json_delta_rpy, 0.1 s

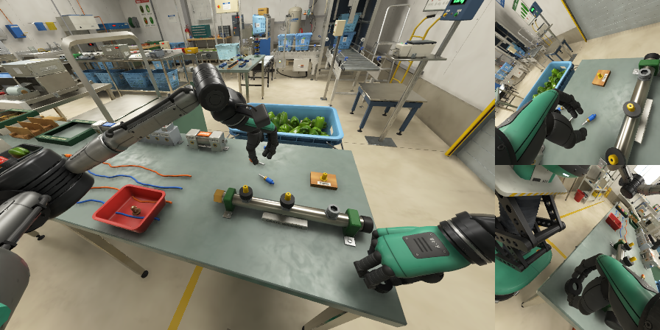R 336 -182 37, -1 -1 -100, -17 99 -1, 29, tips 15 25 124, 24 69 125, 6 69 125, -10 43 56, -22 42 51. L 525 90 150, 0 0 -100, -82 57 1, 26, tips 14 -26 124, 24 -68 125, 6 -68 125, -10 -40 66, -22 -39 60. Base. Head 15 29. Camera 182 24 425, 72 23 -65, 25 -97 -6

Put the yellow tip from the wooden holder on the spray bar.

{"right": {"grip": 0.14}, "left": {"position": {"x": 12.2, "y": -25.6, "z": 0.4}, "rotation": {"roll": 0.0, "pitch": 0.2, "yaw": -2.7}, "grip": 0.28}}
